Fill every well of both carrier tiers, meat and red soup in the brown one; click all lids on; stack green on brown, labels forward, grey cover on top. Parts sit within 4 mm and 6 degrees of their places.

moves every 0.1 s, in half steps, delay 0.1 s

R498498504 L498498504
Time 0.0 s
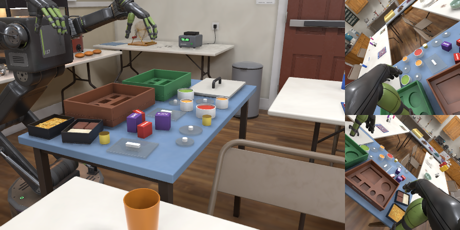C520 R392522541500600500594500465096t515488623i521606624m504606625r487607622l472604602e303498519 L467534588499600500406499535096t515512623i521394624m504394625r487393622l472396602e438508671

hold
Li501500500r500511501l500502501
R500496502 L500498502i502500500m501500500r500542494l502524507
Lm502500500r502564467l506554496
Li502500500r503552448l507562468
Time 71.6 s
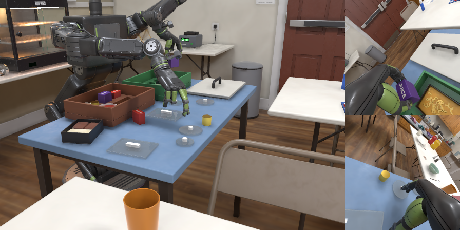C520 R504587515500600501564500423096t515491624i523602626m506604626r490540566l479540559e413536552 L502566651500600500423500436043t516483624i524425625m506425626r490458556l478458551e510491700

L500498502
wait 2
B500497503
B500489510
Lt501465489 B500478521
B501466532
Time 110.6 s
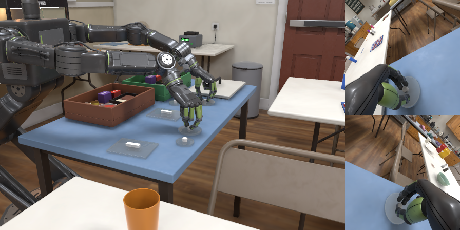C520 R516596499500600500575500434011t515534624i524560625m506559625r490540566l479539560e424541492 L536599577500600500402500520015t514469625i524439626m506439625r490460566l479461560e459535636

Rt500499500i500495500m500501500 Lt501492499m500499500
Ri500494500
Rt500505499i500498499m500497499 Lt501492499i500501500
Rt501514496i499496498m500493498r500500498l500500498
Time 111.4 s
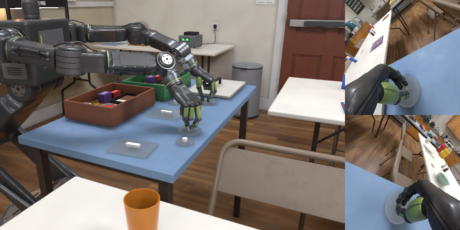C520 R516596499500600500575500434006t515536624i524555625m507558626r490540563l479539557e424541492 L536598577500600500402500520010t515463626i524437626m506438625r490460566l479461560e459534636

Rl500500498 Lt502481491i499511496m500509496r500500497l501500497
R498496500i499498499r500501498l500501498 L498502502t502479491i498511496m500509496
R494476501t501507498l500501499 L496488502r500500497l501499497
R487454505500502500500 L494470503r500500497
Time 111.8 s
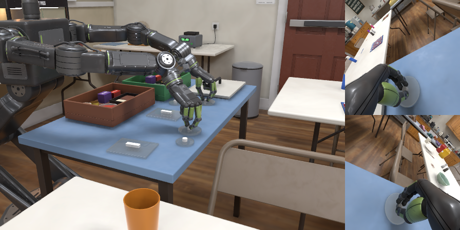C520 R516596499500600500575500434006t515535624i524555625m506558625r490541560l479540554e424540492 L536599577500600500402500520006t515461624i524439625m506440625r490460563l479461557e459535636

R464434514500508500500t500507498m500496498l500500501 L487444507500498500500l500500498
R435426527500512500500r500500501 L477428512500496500500r500500497l500500498
R414432535500516500500 L458424520500494500500
R401448542502520500500 L443428526500492500500r500499497l500499498
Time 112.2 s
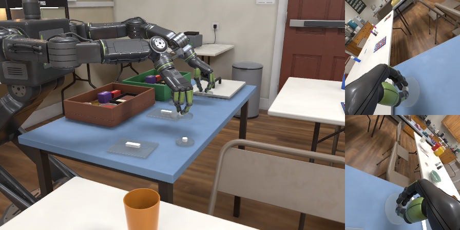C520 R506582503501600500571499429006t515535624i523555625m506558625r490541561l478540555e421534485 L532587579500600500402500518006t515461624i524439625m506440625r490460560l479460554e458529641

R393460545502522500500 L432438533500492500500
R391470547500522502500 L426452539500490502500r500499498l500499498
R391476547500522502500e489474489 L419464540500488502500
R388480549502524502500e490448497 L415472542500488502500
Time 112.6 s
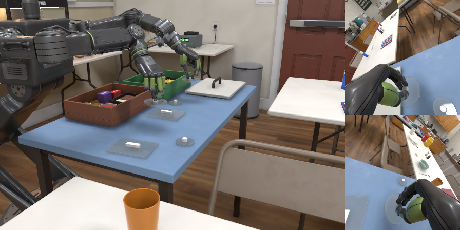C520 R486575511501600500560499420006t515536624i523555625m506558625r490541561l478540555e415529478 L520576585501600500401501512006t515461624i524439625m506440625r490459558l478459553e454520654

R386484549502524502500e491430505 L413482543500488502500r500499499l500499499
R387490547500524502500e494420517 L411492545500488502500
R387494547500524502500e495412530 L411502543502488502500
R391498545502522504500e494410542 L415510542502488502500t503481492m499509496r499499499
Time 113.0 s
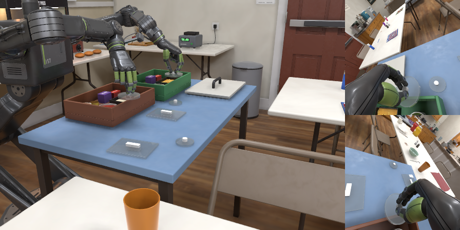C520 R459572523502600500544499410006t515536624i523555625m506558625r490541561l478540555e413515478 L499571596501600499400501502006t515461624i524439625m506440625r490458557l478458551e448516668

R406504537502520504500e495424546 L426520537502490500500
R427510529500516502500e497442544 L441528530500492500500
R458522516500510502500e502464536 L462530518500494502500
R483530506e508492521 L479526508
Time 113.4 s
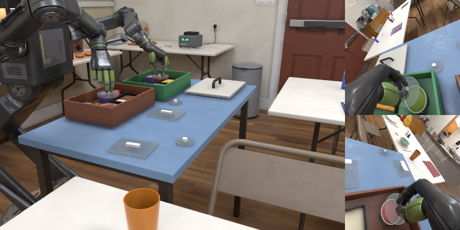C520 R441573531501600499532499405006t515536624i523555625m506558625r490541561l478540555e412499487 L485576603501600499400501495006t515461624i523439625m505440625r490457556l478458551e443518677

R496520500e506502505 L492514499
L496504498
hold
Rt499507498i500499500m500495498l501499501
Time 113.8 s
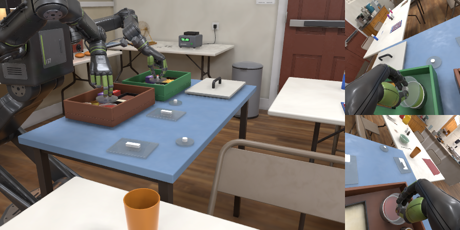C520 R440577531500600500531500405006t515536624i523555625m506558625r490541561l478540555e413498490 L483579604500600499400500494006t515461624i523439625m505440625r490457556l478458551e443519678

hold
hold
L500498498
L498498496
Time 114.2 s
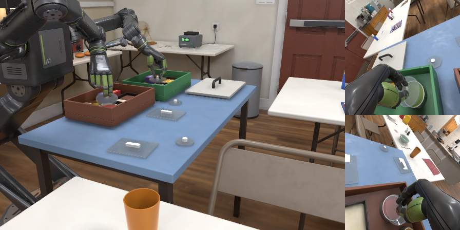C520 R440577531500600500531500405004t515537624i524554625m506558626r490541561l479540556e413497490 L483579604500600500400500494006t515461624i523439625m505440625r490457556l478458551e442519678

Rt500508498i499497499m500493497l500501499
Rt500509497r500501498l500501498
Rt500510497i499497499m500492496
Rt500510496i500497499m499490495r500501497l500501498
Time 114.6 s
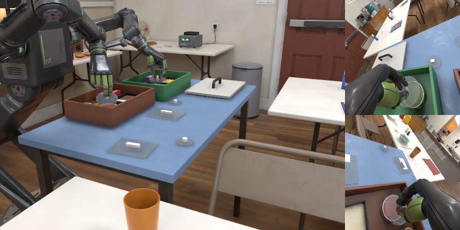C520 R440577531500600500531500405003t515538624i523553625m507559626r490542560l479540554e413498490 L483579604500600500400500494006t515461624i523439625m505440625r490457556l478458551e443519677

R498498498496500498500t500511496i500496499m499489495l500501498 L496498498500498496500
R498498498490500495500 L492498497501498492500
R498498496483500492500i499498499r500501498l500500498 L486498499501500488500t502482493i498511496
R499500494477500490500 L484500498502500484500
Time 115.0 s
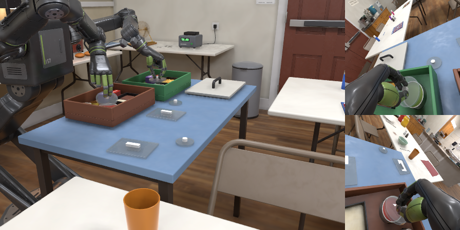C520 R441577531502600495531494405001t515539623i524552624m506559626r490542558l478541552e414497492 L483579603504600500400504493006t515461624i523439625m505440625r490457556l478458551e443519677

R498504496479500492500m499488494l500500499 L486506499501500486500
R498510498484500494500 L492516497501500492500
R498520496492500497500 L496522498
R498528496t500511496i500497499m500488493 L498524498
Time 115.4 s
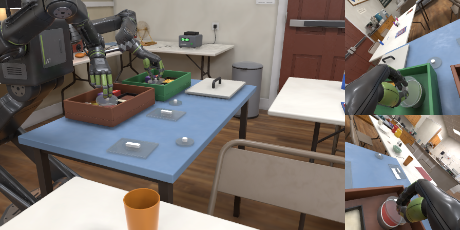C520 R441578530507598482530480407001t515539623i523553624m505558626r490543556l478541551e417497500 L481581603512599500401512493006t515461624i523439625m505440625r490457556l478458551e443521677

R496524500m500487493 L500518498
R496510504 L502508498
R495502506 L504500500
R495502508498500500500 L506498501
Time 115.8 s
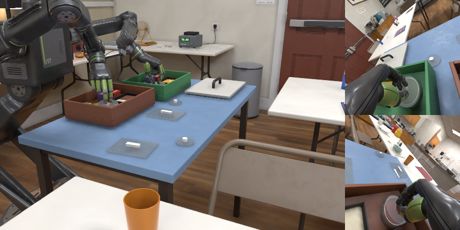C520 R441583530508598481530479407000t515539623i523551624m505558626r490543556l478541551e420500501 L481585603512599501401512493006t515461624i523439625m505440625r490457556l478458551e444523676

R495504508494500497500 L506502499499500506500
R495510506486500495500t499509497i499500500r499500499 L504508498498500516500
R498516504484500494500t501511496i499497499m501492496 L502512498498500516500e500494500
R498522502490500497500t502512496i499496499m501492496 L500520500499500510500
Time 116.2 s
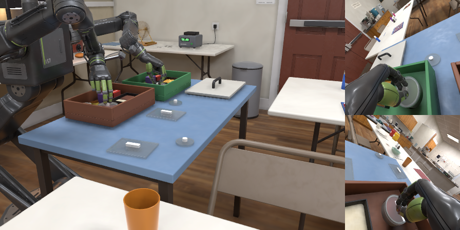C520 R440584531510596474530472409001t515539623i523551624m505558626r490543556l478541551e422501506 L483587603505600500400505493006t514461624i523439625m505440625r490457556l478458551e444523676

R498524498t502514495i499495498m501490496 L498524500
R498522496t501514495i498493497m500488495 L498524500t503480492i499510497
R500520496502500502500t501515494
Rt501515494
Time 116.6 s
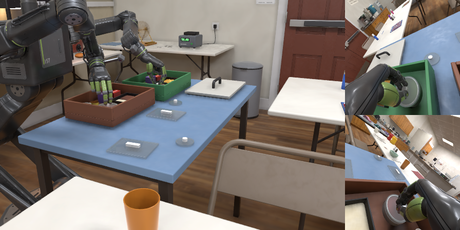C520 R440585531512595470529468410001t516541623i524553625m506560626r489543556l478541551e424503510 L482587603504600499400503493006t514460624i523439625m505440625r490457556l478458551e444522676

hold
R501516494t500508498i499496499m500493498 L500520500t501490497i499505499m500504499
R501510494t500499500i500499500m500499500 L500512500t499500500i499500500m500501500
R501506494t500498500i500502500m500502500 L500506498t500502500i500498500m500498500
R501500494t500496500i500505500m500505500 L498500498t500505500i500496500m500496500
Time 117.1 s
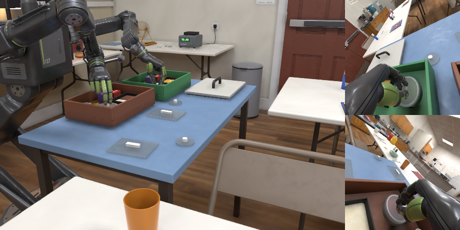C520 R440585532512595470529468410001t516540623i524553625m506560626r489543556l478541551e423503510 L483587603503600499400503493007t515460624i524438626m505439625r490457556l478458551e444522676

R501488494t500491500i502514501m500510500r500499502l500500501 L498488498t500514500i500490500m500489500r500501502l500501501
R501470492502502500500t499489501i501515501m501510500r501497503l500499503 L498468496t501528500i500481500m500479500r501503503l501502505
R506454477504508500500i500510501m501503500r500498506 L500454480500504500500t501522500i500487499m501483500r500502506l500501503
R519452448508516503500i499503500r500499504l501498506 L505452452500512500500t500512500m501492500r500501504l501501506
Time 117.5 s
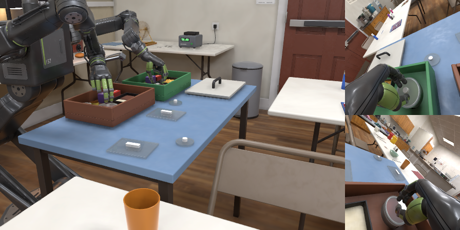C520 R441583531511595471529469409019t516532624i525564625m506568626r490541557l478541552e422501508 L483584603502600500400502493031t515474624i524428626m505428625r490459558l478459553e444521676

R535462417510522503500m500497500l501500503e457470427 L512460423502518500500i500499500l501501504
R545474396514528503500r500501504l500501503e452470435 L516472399502522500500r500500502
R550484389516532502500l500500502e457486433 L520484387500526500500r500500502l500500502
R550492387516532502500r500500502e465516426 L520494387500526500500r500500502l500500502
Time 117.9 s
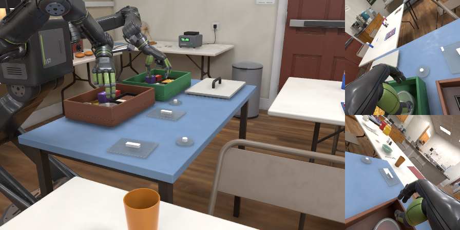C520 R448575515504597477515477404025t515527624i524567625m506567626r490541562l478540557e413494494 L486576588502600500400502505051t515486624i524420625m506420625r490460562l479461558e449516665

R550500387514532499500r500500502e475534431 L519502389500526500500r500500502l500500501
R548510386514532499500l501500501 L519510389500526500500r500500502
R548520390512532497500r500499501l501500501 L519520391500526500500r500500502
R547528392512530497500 L519530393500526500500
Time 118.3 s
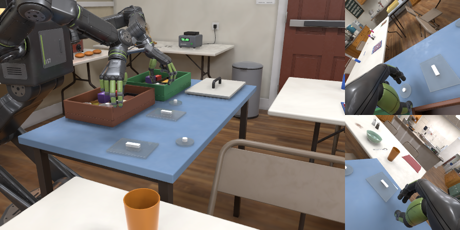C520 R459575491499599489490489401025t515527624i524567625m506567626r490541565l478540559e407499480 L490577563500600500403500525051t515486624i524420626m506420625r490460565l478461560e456516645

R542540402513528495500 L518542405500522500500
R537554417511524495500l500499500 L516556421498518500500
R526558442506518497500e517562492 L512558447498514498500
R513550471e513558491 L504548476
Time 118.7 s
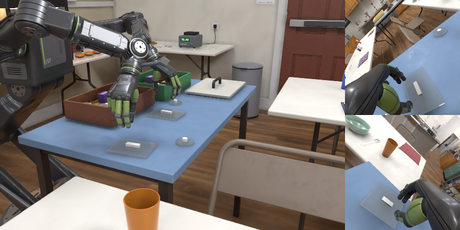C520 R469584469499600499469499405024t515527624i524567625m506567626r490540566l479539559e408510474 L494586542499600501409499541051t515486624i524420626m506420625r490460566l478461560e458523627

R503534494500504498500e507542493 L501532494498502498500
R500512504
R500500504
L500498504500500500500
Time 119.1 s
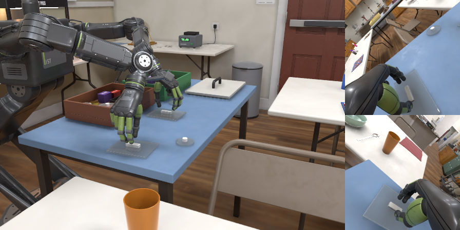C520 R470592465500600501464501407024t515527624i524567625m506567626r490540566l478539559e409518473 L495594538500600500410500544051t515486624i524420626m506420625r490460566l478461560e458528623

hold
hold
L498498502
hold
R497496506 L498498504
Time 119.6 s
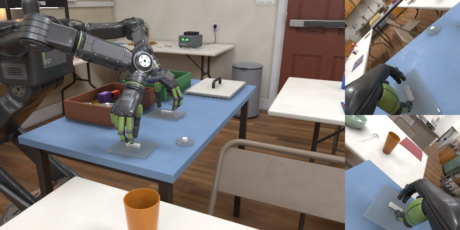C520 R471592465500600501465501406024t515527624i524567625m506567626r490540566l478539559e409518473 L495594538500600501410500544051t515486624i524420626m506420625r490460566l478461560e458528623

hold
hold
hold
R502506502498498500500 L496508504
R504514504 L493518505498500502500
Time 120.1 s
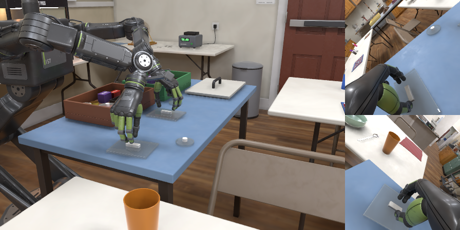C520 R471592465500600501465501406024t515527624i524567625m506567626r490540566l478539559e409518473 L495594538500600501410500544051t515486624i524420626m506420625r490460566l478461560e458528624

R502518504 L496520504
R500516504 L498518502
R498508502 L498510502
L498502502
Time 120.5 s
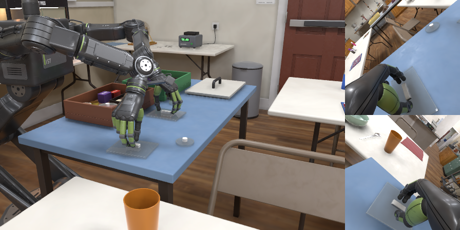C520 R471596466500600500465500406024t515527624i524567625m506567626r490540566l478539559e411520474 L494598538499600500410500544051t515486624i524420626m506420625r490460566l478461560e458531624

hold
hold
Rt500504500i500495500m500494500 Lt500495500i500505500m500505500
hold
Rt500504500i500495500m500494499 Lm500505500
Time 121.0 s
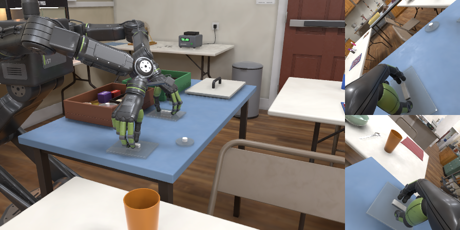C520 R471596466500600500465500406023t515528624i524566625m506566626r490540566l478539559e411520474 L494598538499600500410500544050t515486624i524420626m506421625r490460566l478461560e458531624

Rt500504500i500495500m500494499 Lt500496500i500506500m500505500
Rt500504500i500495500m500494500 Lt500496500i500506500m500499500
Rt500504500i500494500 Li500506500m500499500
Rt500499500i500494500m500501500 Lt500501500i500504500
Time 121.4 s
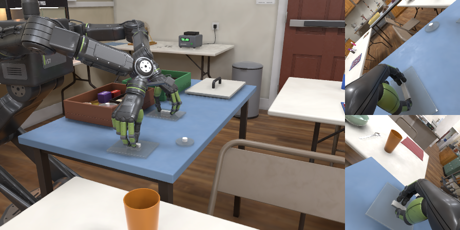C520 R471596465500600500465500406011t515532624i524559626m506558626r490540566l478539559e411520474 L494598538499600500410500544042t515482624i524425626m506426625r490460566l478461560e458531624

Rt500504499i499498499m500497498 Lt501493499i499505499m500505499r500500499
Rt501512496i498496498m500494497r500501498l501501499 Lt501485497i499508498m500509498r500500497l501500497
Rt502521493i498493496m499490496r500500497l501500497 Lt502478495i498511497m500511497
R498494502t502522493i498491497m499490496 L498496504m500509498r500500497
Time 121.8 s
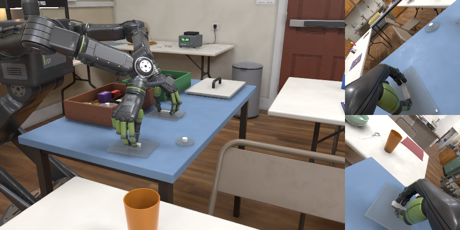C520 R471596465500600500465500406010t515531625i524557626m506557625r490540566l478539559e410520474 L494598538500600499410500544040t515482624i524427626m506426625r490460566l478461559e458531624

R498474502t502519494i499492497m499491496r500500497l501500497 L498474504i499511498m500510498r500500497l501500498
R497450508500498500500t501511496i499495498m500494497r500500497 L499446506500498498500l501500498
R495428534500486500500t501506498l500500498 L500416522500490498500r500500497l500500498
R489416563500474500500t501507498i500499500m500494498r500501498l500501498 L499398544500480500500r500500497l500500498
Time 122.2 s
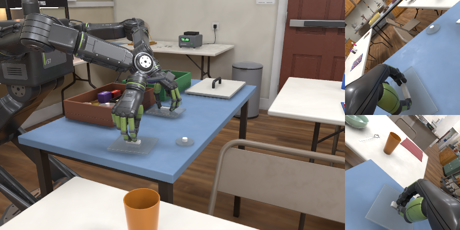C520 R471591466500600500466500406000t515540623i523552624m506555625r490540562l479539556e409518473 L494593539500600500410500544038t515481624i524428626m506427625r490460561l479461556e458528625

R483422591500462500500t501508498i500498500m499493497r500501498 L499400572500468502500
R481440607500454502500t501509497 L500416597500456502500r500499498l500499498
R480456617500450502500t501510496i499497499m499492496r500501498l500501499 L502434613500448500500e485452563
R479466623500448502500l500501499 L502448619500444500500
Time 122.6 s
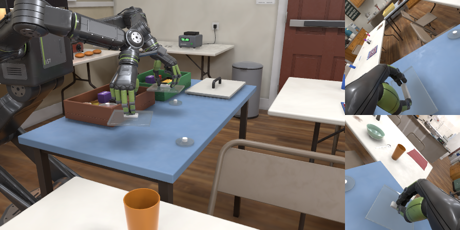C520 R468576483500600500492500400000t515541623i523551624m506556626r490541559l479540554e406507474 L495573553500600500402500522038t515481624i525428626m506427625r490460559l479460553e457516635

R479474625502446500500t502512495i499497498m499491495l500501498e509470529 L501462625500442502500r500499499l500499498
R479482625502446500500i499496498m499490495r499501498e513472533 L503472629500440502500
R479488625500446502500t502513495 L503482631500438502500
R479492625500444502500 L503492631502438502500m500510497r499499499
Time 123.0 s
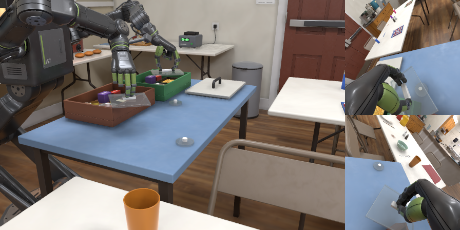C520 R464570507501600500528499404000t515541623i522551623m506556626r490541558l478541552e407500480 L495565576500600499401500485038t515481624i525428626m506427625r490459557l478459552e453509650

R479496625502444500500r500501499l500500499 L503504631502438502500
R477502622502446500500 L503514629502438500500
R477510622502446502500 L501524627502440500500r500498499
R478518618502448500500e530500559 L501536623500442502500
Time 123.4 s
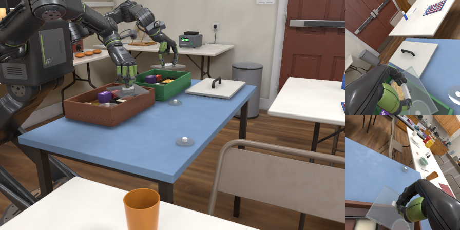C520 R459570537500600499568499427000t515541623i522550623m506556626r490542556l478542551e413498490 L497565608500600499422499438038t515481624i525428626m507427625r490458556l478459551e448511664

R482528599502456500500 L501554609500448502500
R486534573500466500500 L501566587502458500500
R490540537500480500500 L501562552502474500500
R495538510 L498548522502488500500e502514502
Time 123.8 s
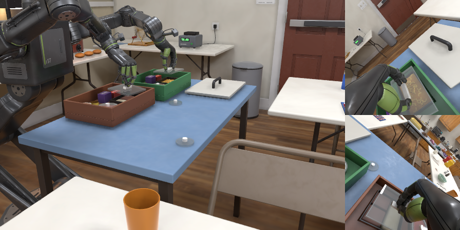C520 R456575560500600499589500454000t515541623i522550623m506556626r490543556l478542551e419499502 L497576631500600498451499413038t515481624i525428626m507427625r490457556l478459551e444517674

R498522498 L497524506
R498506498502500500500
hold
hold
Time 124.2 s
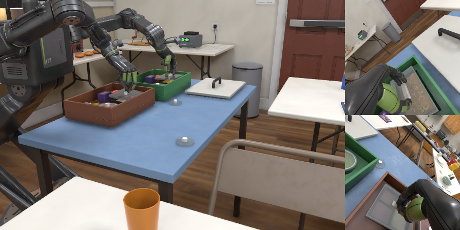C520 R456581561500600500590500456000t515541623i522550623m506556626r490543556l478542551e421502503 L497583634500600499456499410038t515481624i525428626m507427625r490457556l478459551e445519675

hold
L498498498
R496498496 L498498496
R497498494 L499498494
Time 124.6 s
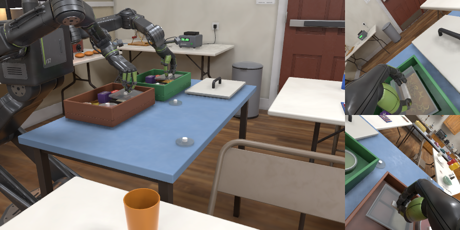C520 R456581561500600500590500456000t515541623i522550623m506556626r490543556l478542551e421502503 L497583635500600499456499410038t515481624i525428626m507427625r490457556l478459551e444519675

hold
hold
hold
R498498498500500498500 L496496498500500498500
R496498498498502496500 L494496497503500494500
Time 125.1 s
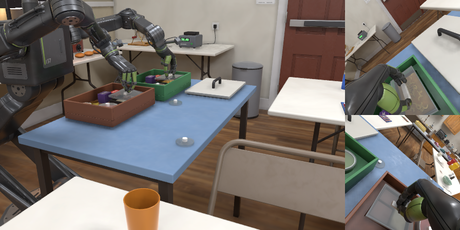C520 R455581561500600500590500456000t515541623i522550623m506556626r490543556l478542551e421502502 L498583634500600499456499410038t515481624i525428626m507427625r490457556l478459551e445519674

R494498497499502492500 L492498497505500494500
R492498497497502490500 L492500499505498494500
R492498497497502490500 L494502497
R492498499497502490500 L496504498502500496500
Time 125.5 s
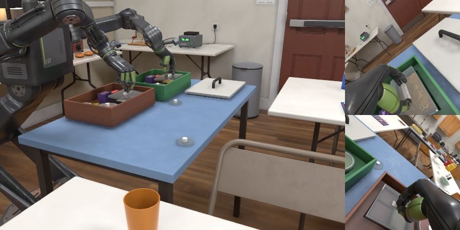C520 R455581560506600498589494455000t515541623i522550623m506556626r490543556l478542551e421502504 L497583634504600502456503410038t515481624i525428626m507427625r490457556l478459551e445519674

R492498497497502492500 L496508498
R494498497499500494500 L496510498
R494498497499500494500
R494500497499502494500 L498500500
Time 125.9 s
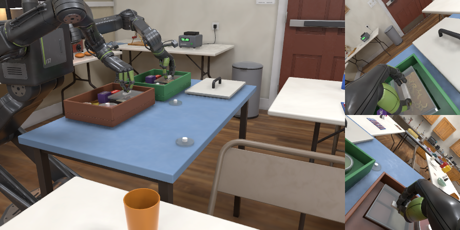C520 R454581560512599497588488455000t515541623i522550623m506556626r490543556l478542551e422501505 L496586634505600503456505410038t515481624i525428626m507427625r490457556l478459551e445520674

R494500499499502494500
R494500499498500496500
R496502498498500496500
R496506498
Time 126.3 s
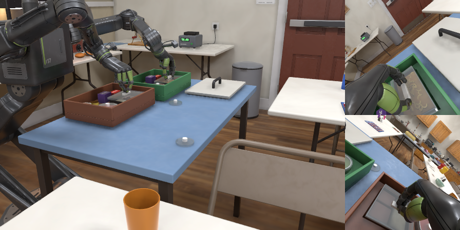C520 R454581560515599495587484454000t515541623i522550623m506556626r490543556l478542551e422501507 L496586634505600503456505410038t515481624i525428626m507427625r490457556l478459551e445520674

R496508500
R498508500
R502506500 L502498500
R506506501 L506500501
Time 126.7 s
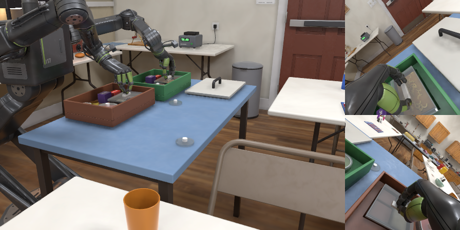C520 R454583560517598495587483454000t515541623i522550623m506556626r490543556l478542551e423502508 L496586634505600503456505410038t515481624i525428626m507427625r490457556l478459551e445520674

R508508501 L508500501500500502500
R506504501498500502500 L506500501
R502506500497500506500 L502504500499500506500
R500514498499500508500 L500510500497500508500
